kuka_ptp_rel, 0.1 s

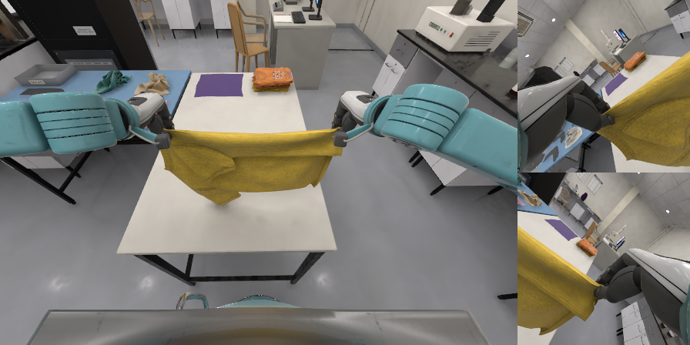R joints 66 52 -59 134 29 -88 67, 488 -192 1147, 34 0 -94, 94 2 34, 0, tips 14 36 125, 21 49 125, 7 50 125. L joints 99 61 -97 136 34 -77 85, 480 217 1147, 34 1 -94, -94 -2 -34, 0, tips 15 -34 125, 21 -49 125, 6 -50 126. Torso joints 398. Base. Head 0 52. Camera 115 0 1447, 62 0 -79, 0 -100 0

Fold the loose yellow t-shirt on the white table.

R: PTP_REL {A1 -0.31, A2 -0.88, A3 -0.35, A4 -2.31, A5 -0.79, A6 1.49, A7 -0.71}
R: GRIP(0.2)
L: PTP_REL {A1 -0.82, A2 -0.70, A3 -0.11, A4 -2.31, A5 -0.64, A6 1.53, A7 -0.53}
